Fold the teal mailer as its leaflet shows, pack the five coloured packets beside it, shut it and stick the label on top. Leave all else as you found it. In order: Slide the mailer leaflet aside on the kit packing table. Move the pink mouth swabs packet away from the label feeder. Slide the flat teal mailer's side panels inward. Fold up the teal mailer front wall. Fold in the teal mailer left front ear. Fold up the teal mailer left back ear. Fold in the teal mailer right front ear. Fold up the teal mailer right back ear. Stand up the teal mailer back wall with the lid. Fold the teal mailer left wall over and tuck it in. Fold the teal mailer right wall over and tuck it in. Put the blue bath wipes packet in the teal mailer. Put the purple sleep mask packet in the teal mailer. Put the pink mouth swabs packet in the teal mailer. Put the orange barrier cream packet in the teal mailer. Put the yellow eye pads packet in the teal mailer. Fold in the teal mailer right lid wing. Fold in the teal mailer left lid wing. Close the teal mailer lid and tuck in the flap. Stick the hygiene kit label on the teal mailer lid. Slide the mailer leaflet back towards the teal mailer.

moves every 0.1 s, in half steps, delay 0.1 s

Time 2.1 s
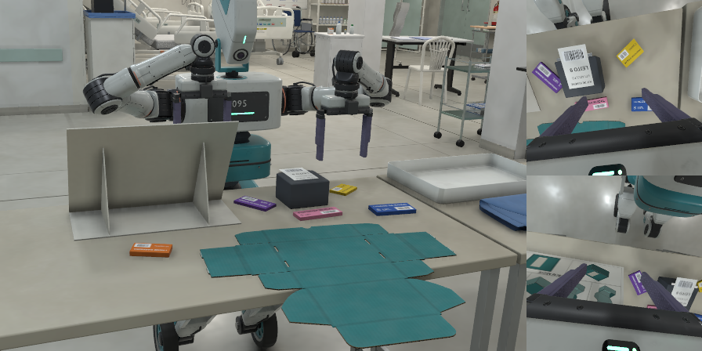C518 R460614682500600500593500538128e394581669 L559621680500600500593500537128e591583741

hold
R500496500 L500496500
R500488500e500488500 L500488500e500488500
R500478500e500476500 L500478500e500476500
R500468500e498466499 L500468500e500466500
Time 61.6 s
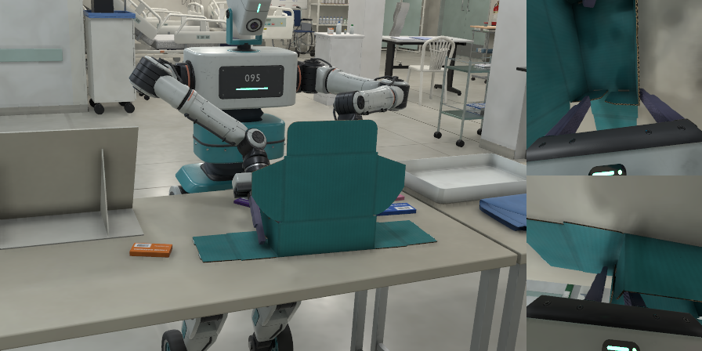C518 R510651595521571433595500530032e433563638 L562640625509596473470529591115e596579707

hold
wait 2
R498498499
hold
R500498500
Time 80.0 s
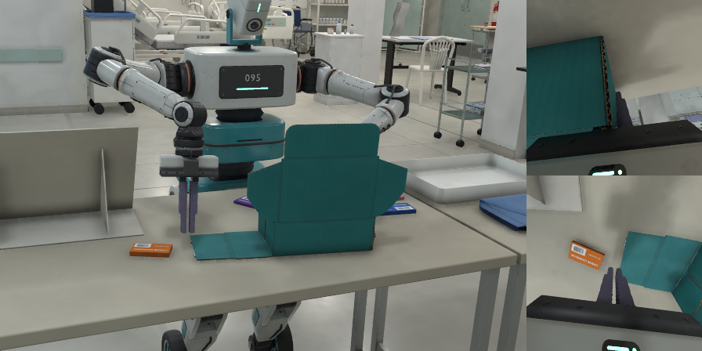C518 R461643587500598479597505525007e403558644 L568649601518563424597499522009e598585710

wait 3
L501500498498500499514
L501500498498500499505
hold
hold
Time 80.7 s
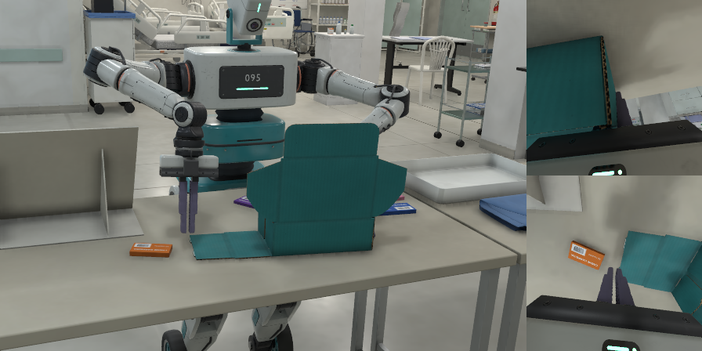C518 R461643587500598479597505525007e403558644 L568649601518562424598499522012e598585710

hold
hold
L500502500500500500500
hold
hold
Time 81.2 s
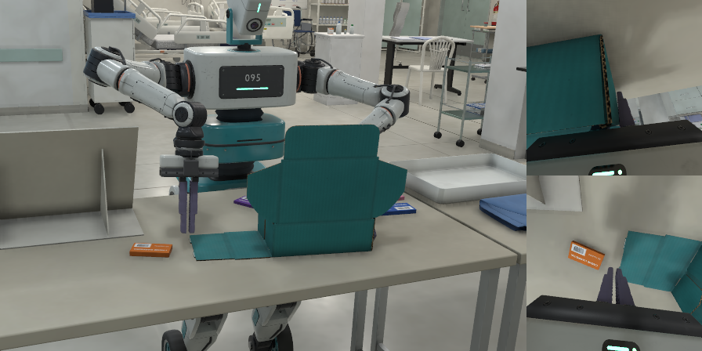C518 R461643587500598479597505525007e403558644 L568649601518563424598499522014e598585710

R493532505500502500500 L504538505492498498493
R488560510500504500500 L504570509486498497500e497552510
R490560506 L499584515491500500500e493520496
R503544499 L502592517e488494485
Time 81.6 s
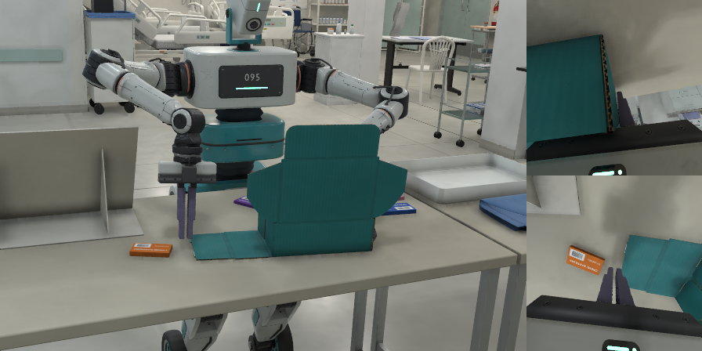C518 R459651588500598479597505523007e402561643 L568649600519559421598499522010e598583709

R505492494 L506510496502496505500e504514506
Le511554519
hold
L503502499
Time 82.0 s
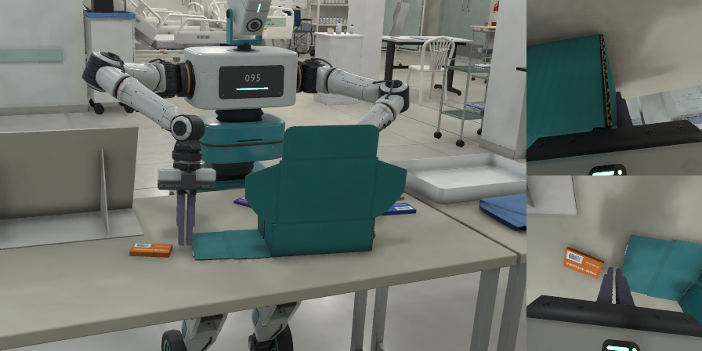C518 R460651588500598479597505523007e402560643 L568650599517563424597500522010e598584709

hold
L501504498
L501502498
L501500498
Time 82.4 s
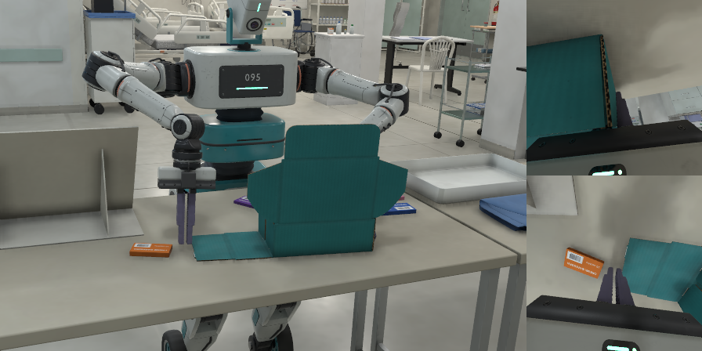C518 R460651588500598479597505523007e402560643 L568649599518561423597500522009e598584709

L501498498
R501502498 L501500498
R500510496 L501504498
R501518494500502500500 L502510496
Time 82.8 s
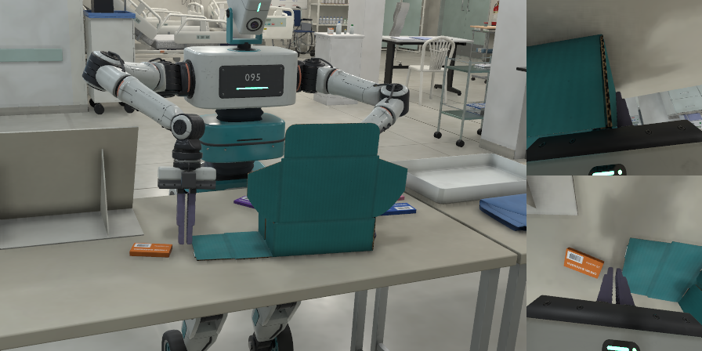C518 R460651588500598479597505523007e402561643 L568649599518561422597500522009e598584709

R500520496 L502514496
R503518499 L503516499
R510510503 L503516499
R516502504 L503516499
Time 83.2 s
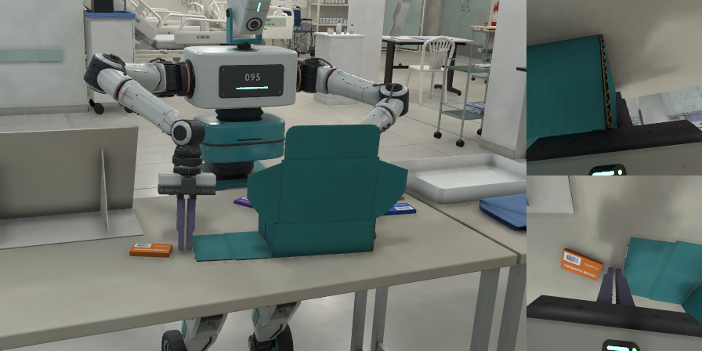C518 R460655587499598479597505522007e404562642 L568649599518561423597500522009e598584709

R517502502
R512502499
R512502499
R511500501
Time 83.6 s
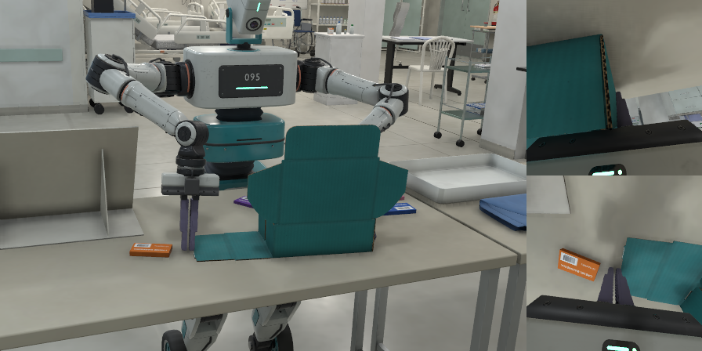C518 R461655588498598479597506522006e405562642 L568649599518561423597500522009e598584709

R511496501
R513486502
R515474501
R521462504
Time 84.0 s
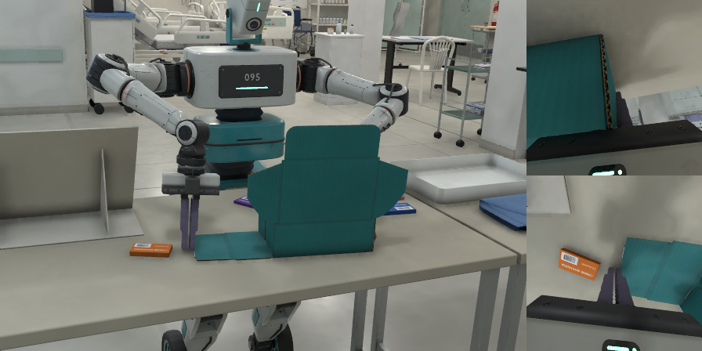C518 R462653588498598479597507522005e405561642 L568649599518561423597500522009e598584709

R527448505
R537440508501498494500
R549440509502498487500
R553452507503500481540
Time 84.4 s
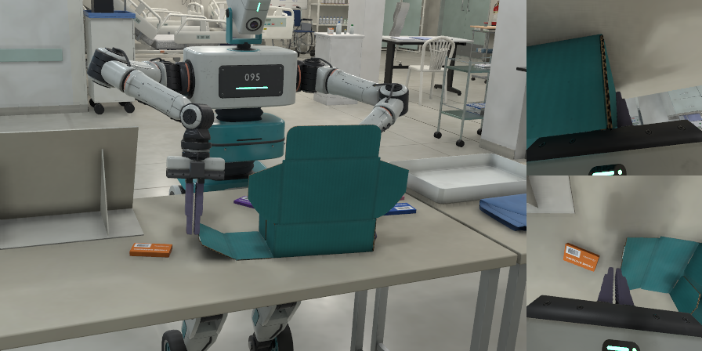C518 R466641589500598479597505522006e405556643 L569649599518561423597499523009e598584709

R546480494498500481540
R538508479494500481540
R542532470489500481539e502514496
R537546463486502484500
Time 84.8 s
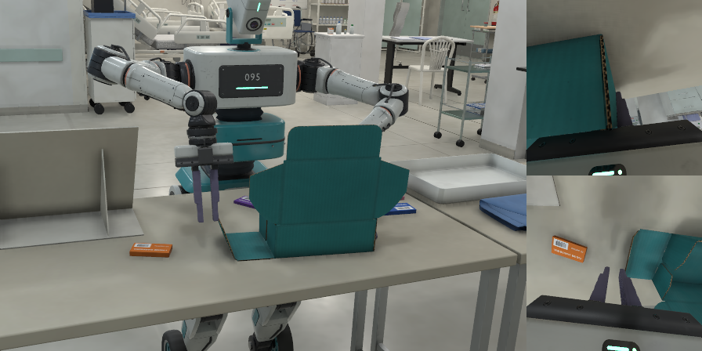C518 R475638587513596476597492522044e406558643 L569649599519561423597499523009e598584709

R523550460482502491500
R505550464484502501500
R490544479488500514500
R487536491494500521500
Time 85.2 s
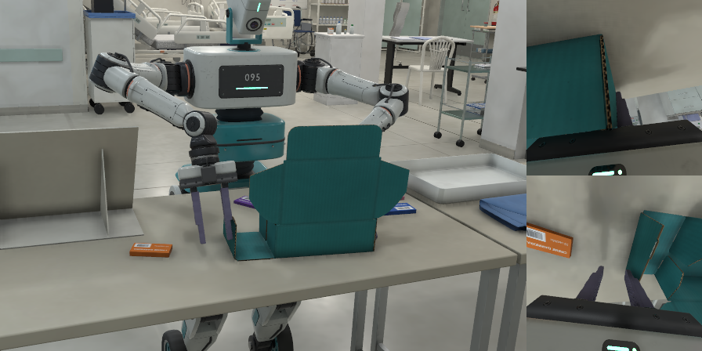C518 R478648580515593466597492522050e409562641 L569649599519561423597499523009e598584709

R497524496496500516500
R509518500
R514510503
R516500504
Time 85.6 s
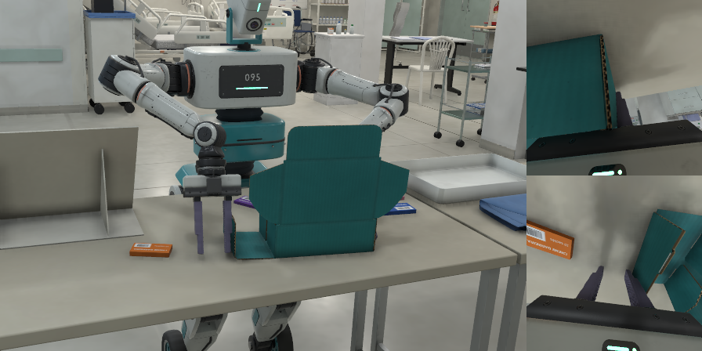C518 R478653579507593463597501522050e414562640 L569649599519561423597499523009e598584709

R516488504501500494500
R514476503503500486500
R521462504506500480500
R533454506505500478500
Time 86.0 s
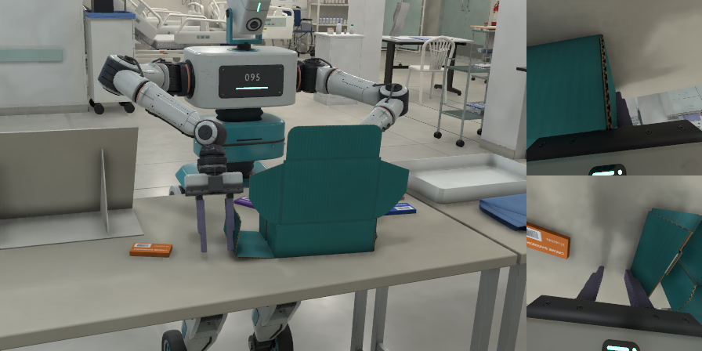C518 R480650580513593464597495522049e410562641 L569649599519561423597499523009e598584709

R547450509506498476500
R559450512506498476500
R566454516506500476500
R558466514506500480500
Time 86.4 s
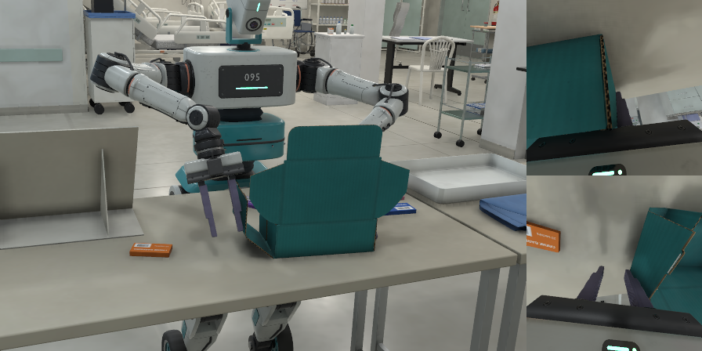C518 R488638581528590468595478521050e408561641 L569649599519561423597499524009e598584709

R532484508504498488500
hold
L496516498495502497500
hold
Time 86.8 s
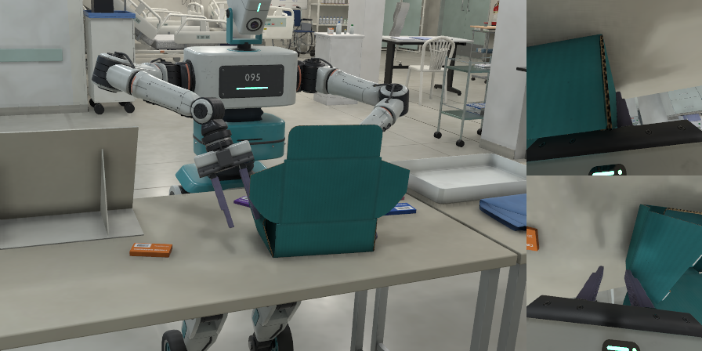C518 R494635583534589470593471522050e408561641 L569649599518561423597500523009e598584709

hold
R501500498
R515496501500500496500
R542488506503500486500e511500497
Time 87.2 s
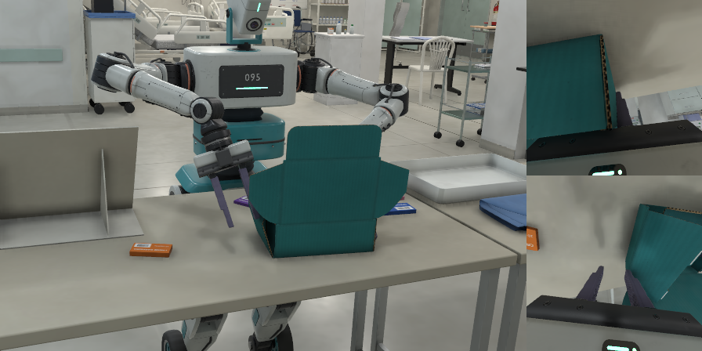C518 R494635583535589470593471522050e408561641 L569649599519561423597499523009e598584709

R560484511505500482500e515498497
R560484511504500484500
R555492510504500488500
R550506508
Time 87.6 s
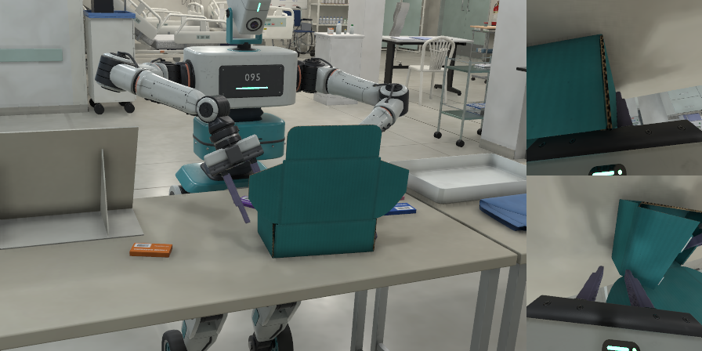C518 R506631586545585472589460521050e412561640 L569649599518561423597499523009e598584709

R541522508499500502497
R522532505497500514500
R504538500490502524487
R493536496476506530500
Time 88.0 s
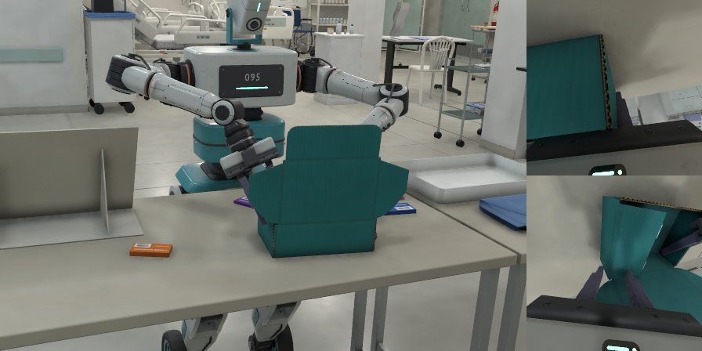C518 R513635587540587471591465521050e421560639 L569649599518561423597499523009e598584709

R483532494462508530491
R481528493447508524500
R483530494438508520500
R490534493435506512500
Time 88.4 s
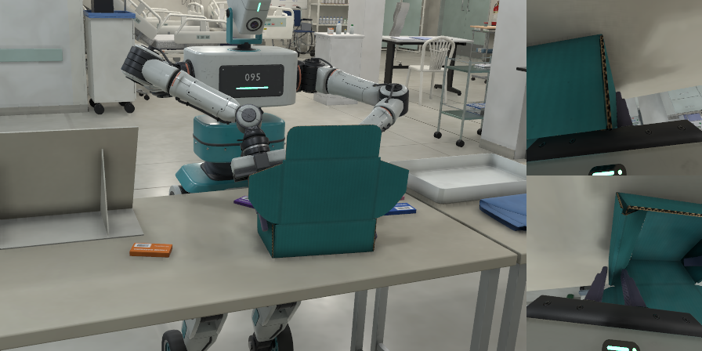C518 R511641586522578441597490523032e432555640 L569649599518561423597499523009e598584709

R499532497448502505500
R499520497472502501497
hold
hold
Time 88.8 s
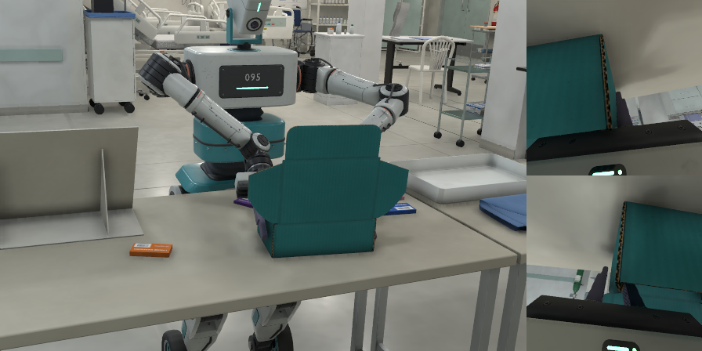C518 R511645586519557420597500523030e439561639 L568649599518561423597499522009e598584709

R493506496502500501478
R492510498
hold
R498512499
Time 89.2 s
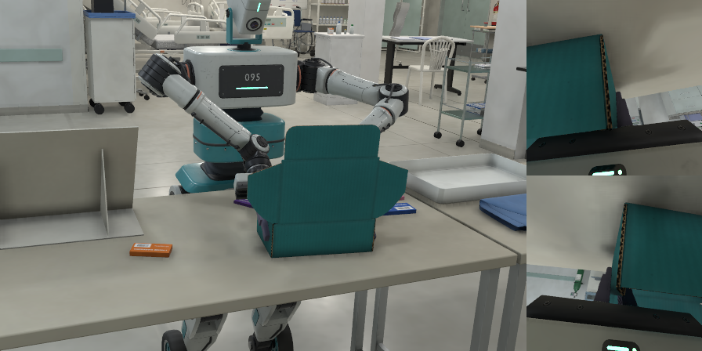C518 R510645586519557420597499523012e438561639 L568649599518561423598499522009e598584709

R498520499
R498530499
R498542499
R500548500504500502500
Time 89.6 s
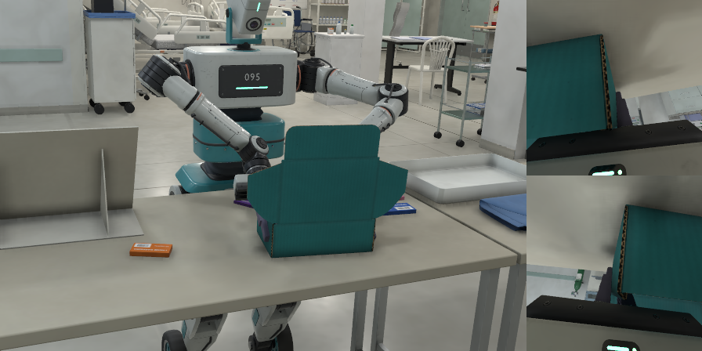C518 R510647586519556419597500522010e439563639 L568649599518561423598499522009e597584709

R502552501
R501556498
R501558498
R500562496
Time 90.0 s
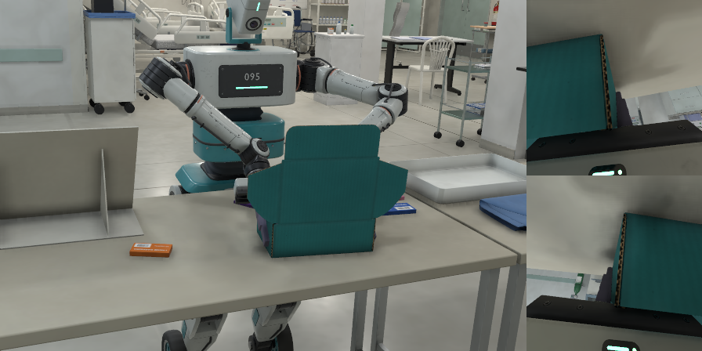C518 R510649587518560422597500522010e439563639 L568649599518561423597499523009e597584709

R500562496
hold
hold
R500554491487500498504
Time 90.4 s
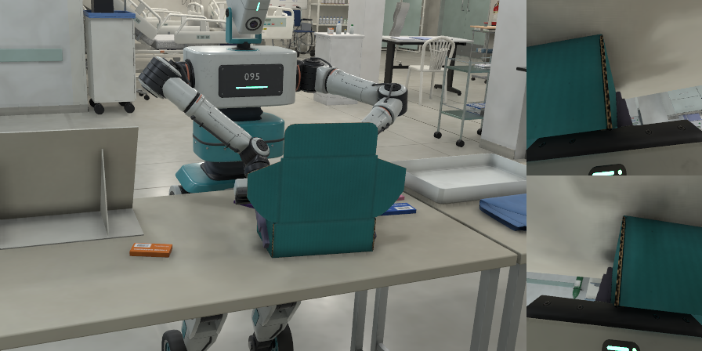C518 R510650587518562424597499522010e438563639 L568649600519561423597499523009e597585709

hold
R500552491
hold
hold
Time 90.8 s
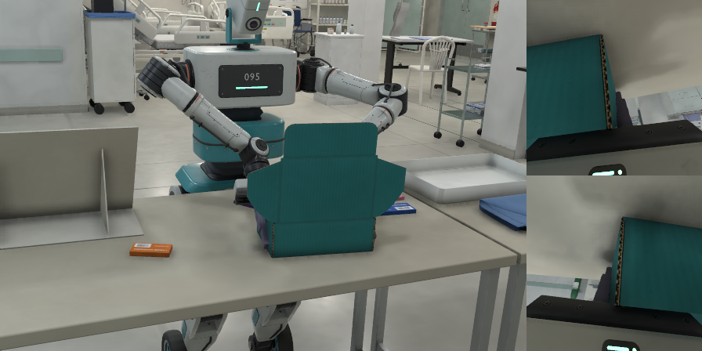C518 R510651588519564426597498524015e438563639 L568649600519561423597499523009e597585709

hold
R497546489
R497536489
R497524487
R497512487
R497502487
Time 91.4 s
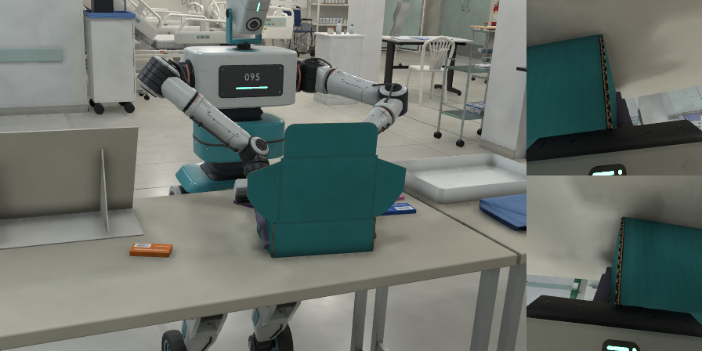C518 R510651588519564425597499524014e438563639 L568649600519561423597499523009e598585709

R498502490
hold
hold
R498512495491502500500
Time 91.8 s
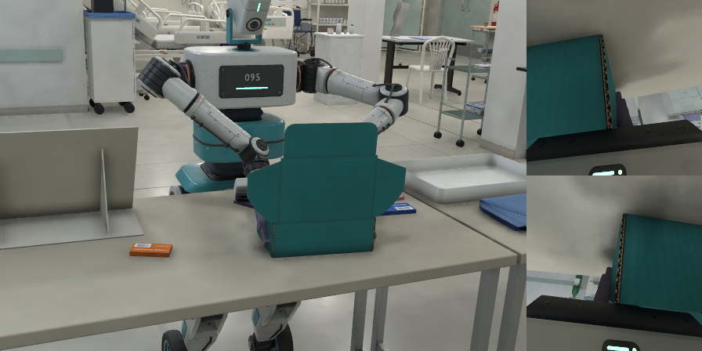C518 R510649587519560422597499523014e438563639 L568649600519561423597499523009e598584709

hold
hold
R497512496495502502492 L501506498490502497497
R497508496496500500500 L501496503486500497500
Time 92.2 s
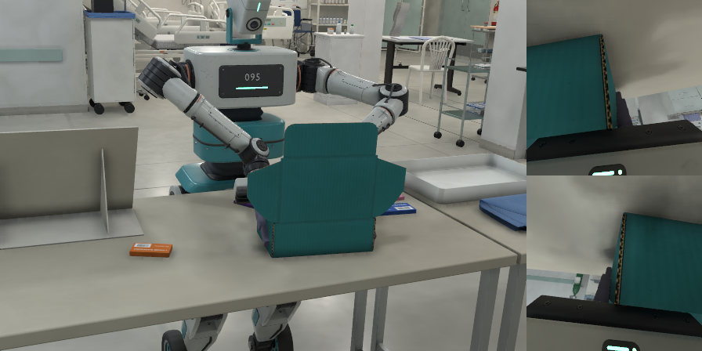C518 R510649587519560422597499523014e438563639 L568649600519561423597499523009e598584709

R498506495494500499500 L501496503484500496500
L500500500
hold
L498506499
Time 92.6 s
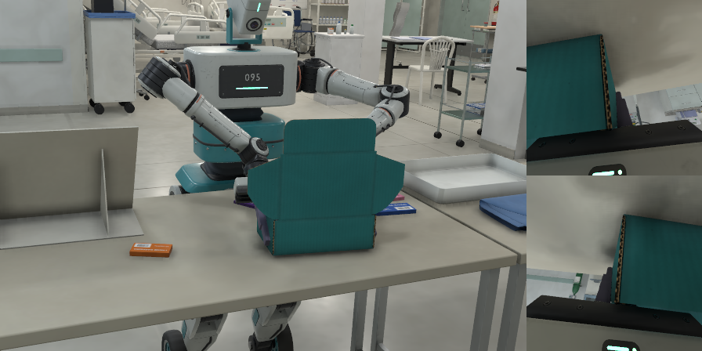C518 R510648587519559422597500524009e438563639 L569648600520558421597500524009e599585710

R496510494496500500500 L498506504492500498500
R496510495496496500500 L495506511492498498500
R493510496496492500504 L489506521492494498500
R487510498496490500500e475510496 L484508528494492499500
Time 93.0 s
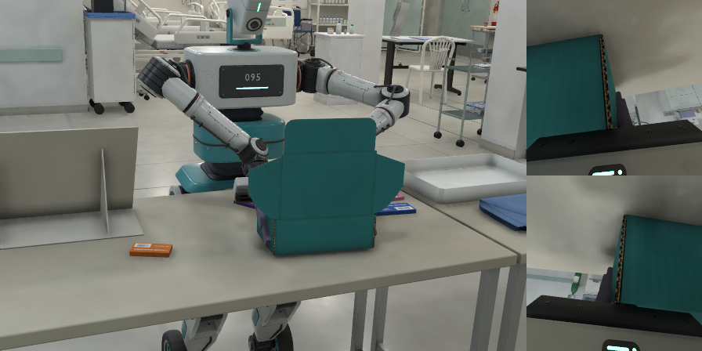C518 R511648587522559422596499526009e436562639 L569648602522558421596500527009e599586711

R487510500496490500500e469516495 L480508530494490499500
R489510499496488500500e464520495 L482508531493490496500
R491510500496492500500e471522496 L485508526495492497500
R492512498497496501500e481520497 L487508516494496499500
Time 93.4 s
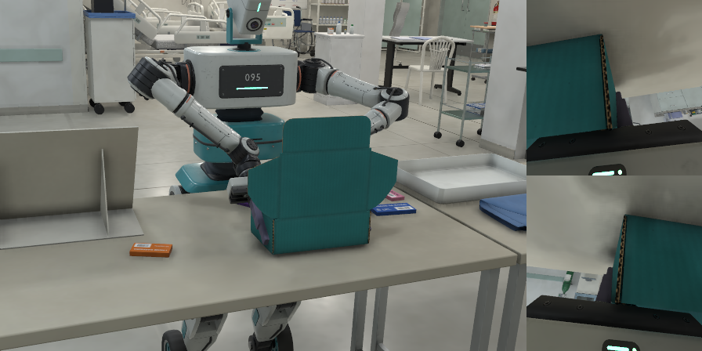C518 R509648589529559424594500535009e429564638 L566648609529558424594499535009e598588710

R496510495496498500500e490518497 L493508510
L494508504
R494510495
hold
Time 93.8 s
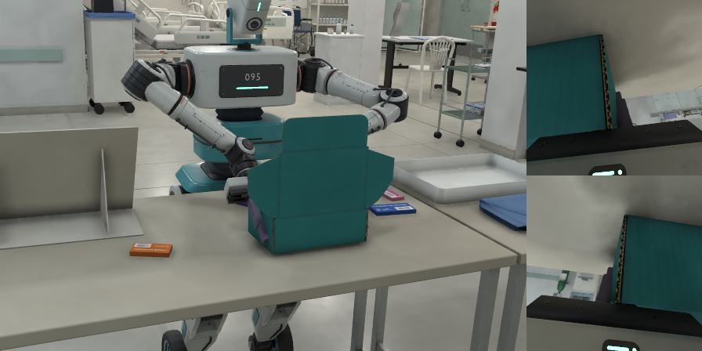C518 R509648589530559425593500537009e428565638 L565648610531558424593500537009e598588710

R501502498500500500500 L501502498500500500500
hold
hold
hold
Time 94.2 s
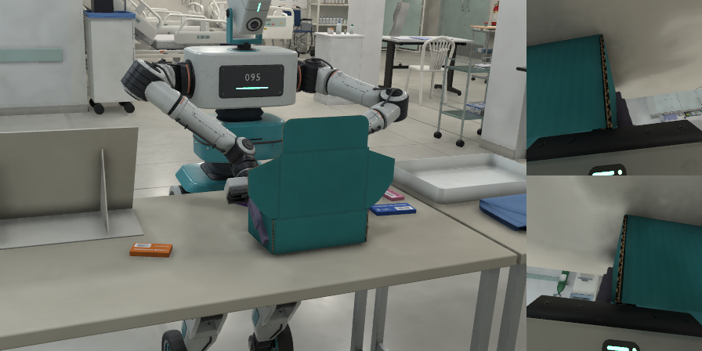C518 R509648589530559425593500537009e428565638 L565648610530559425593500537009e598588710

hold
hold
R500500500500500500500 L500500500500500500500
hold
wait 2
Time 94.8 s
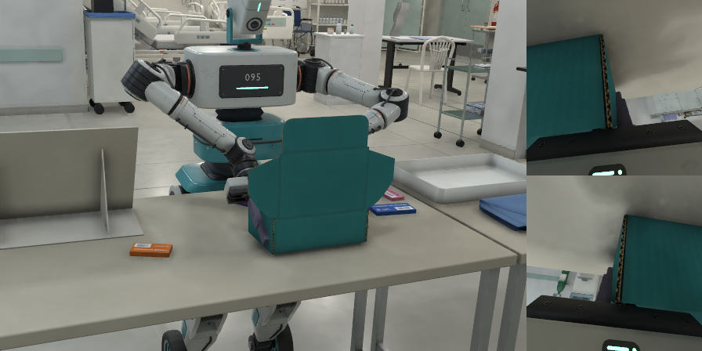C518 R509648589530559425593500537009e428565638 L565648610530558425593500537009e598588710

hold
R500500500500500500521 L500500500500500500521
hold
hold
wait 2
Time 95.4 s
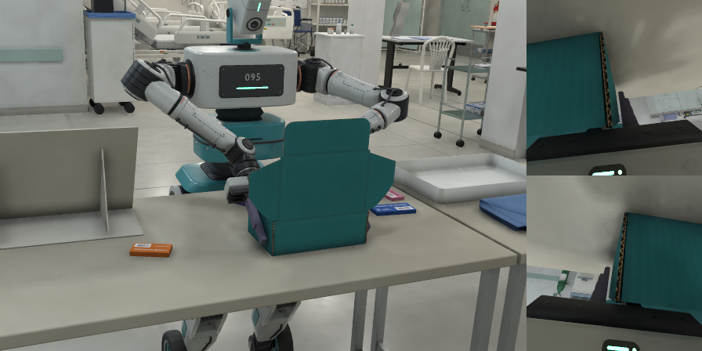C518 R509648589530559425593500537030e428564638 L565648610530558425593500537030e598588710

hold
R501500498 L500500500498500499500
R502496496498500499500 L501494503495500497500
R500484500496500500500 L498482508495500497500
R494454515 L493454523496500498500
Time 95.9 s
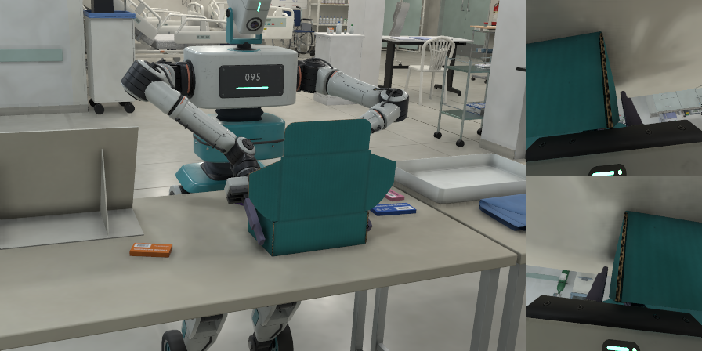C518 R509647588530558425593500537030e427564638 L565647611531556423593500537030e598588711

R488428528 L488428532
R486420531 L487420534
R488428532502498501540 L493428528501498503540
R493442539508496506540 L508444529505490512540
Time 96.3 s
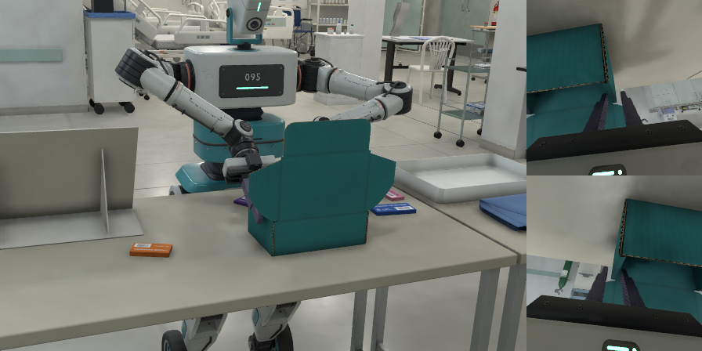C518 R507633594531558424593500538030e421554640 L563632617531555423593500537030e602580713

R494460560516492517540 L525462540511478526540
R492486595528484528540e502434526 L544486563519460546540
R489502622536478534540 L557502581523446559540
R487508630536478534500 L558510584523444561530
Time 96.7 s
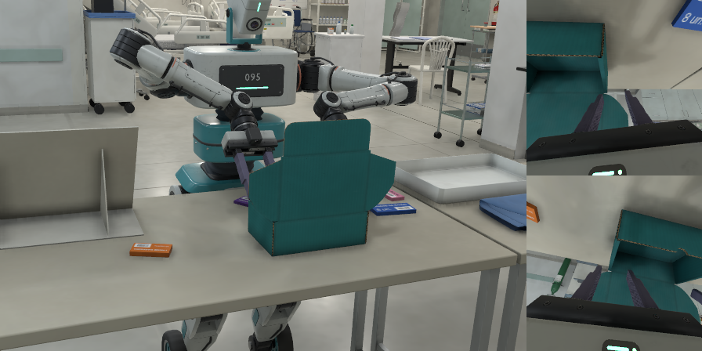C518 R505626610527573437588507547080e420541646 L570626628530571436580518558072e607576722

R488510629536478534500 L555512580524444555500
R488510624538476531500 L554510579526442549500
R488508624539474529500 L554508579527440543500
R487506626539474525500e519494503 L551506580530438538500
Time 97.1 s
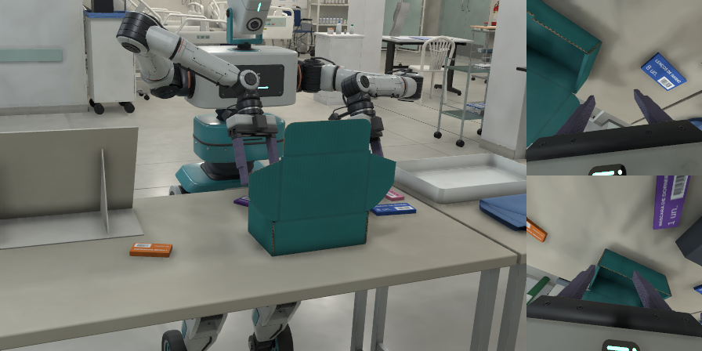C518 R502627638517591463576512564089e424536648 L582627646520590462537529588092e613576733

R487508626540474523500e523502498 L551508580532436534500
R486512623540474523500e531514491 L551512580533436533500
R487520608536476521500e538522488 L545522570531442527500
R494538569524484515500 L529538544520464517500
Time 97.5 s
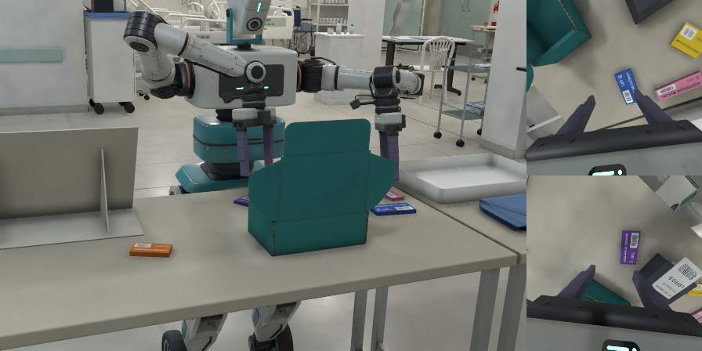C518 R499629664504600492560504580089e430537647 L593629663506599491486510598092e615576739

R497548532512494506500 L514546521510484507500
R499532511 L504530505
hold
L500500500
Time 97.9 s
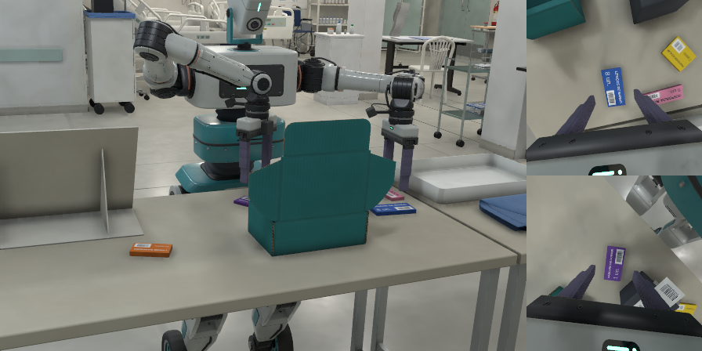C518 R498636671500600500556500583089e433541645 L595637667501600498474502596092e615579741

hold
R500510500 L501510498
R500538500 L501536498
R500562500 L501562498
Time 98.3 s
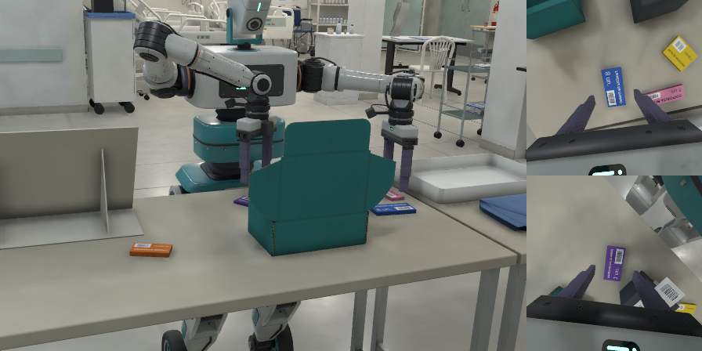C518 R498638671500600500556500583089e434543644 L595638667501600498474502596092e615580741

R501568498 L502570496
R499562497e522524493 L502562496
R499548497e518520496 L501548498
R500532500 L500532500
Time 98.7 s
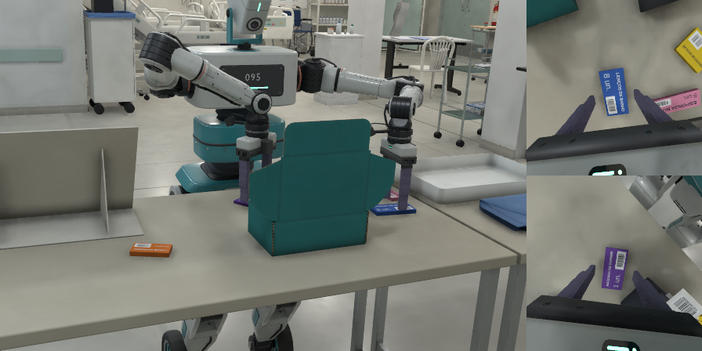C518 R498652671500600500556500583089e439549642 L596652667501600498474502596092e615585741

L500516500
R500504500
hold
R500500500500500500460 L500502500500500500460
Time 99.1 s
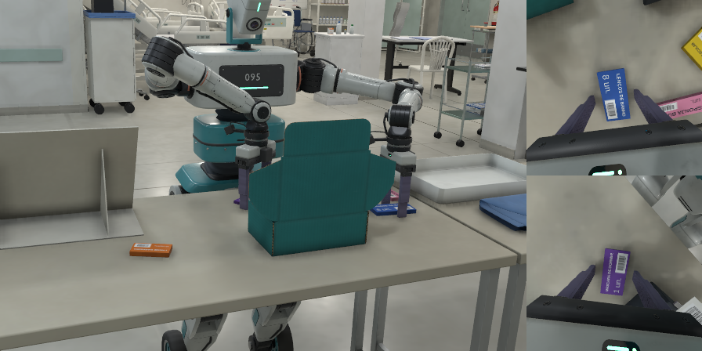C518 R498655671500600500556500583089e440550642 L596655667501600498474502597092e615585741

R500500500500500500460 L500502500498500499460
R500498500500498500460 L500502500498500499460
hold
R500500500500500500461 L499502497500500500461
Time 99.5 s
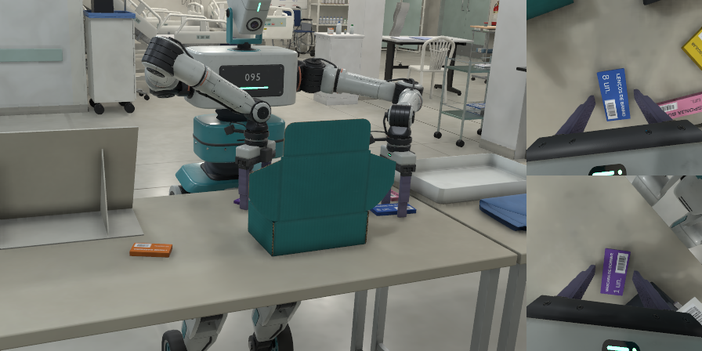C518 R498655671500600500556500583072e439550642 L596655667501600498474502597076e615585741

hold
hold
hold
hold
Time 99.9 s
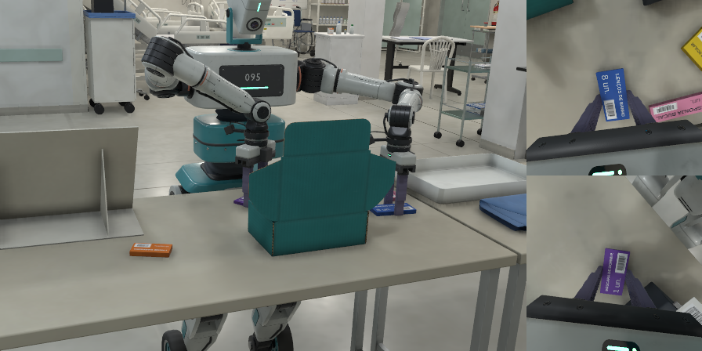C518 R498655671500600500556500583053e439550642 L596655667501600498474502597057e614585740

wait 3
R501492498 L500492500
R501462498 L500462500
R500434500 L499434502e504470502
R499424502 L499422502
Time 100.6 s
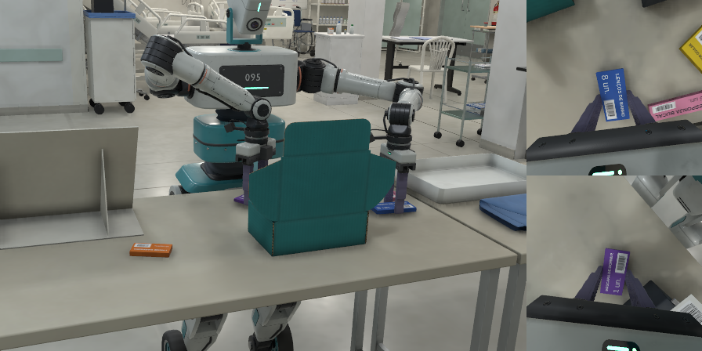C518 R498649671500600500556500583053e436546643 L596650667501600498474502597057e615582741

R499424502 L499424502
R500424500 L499424502
R500434500e483468516 L499434502500500500500
R500464500 L500462500
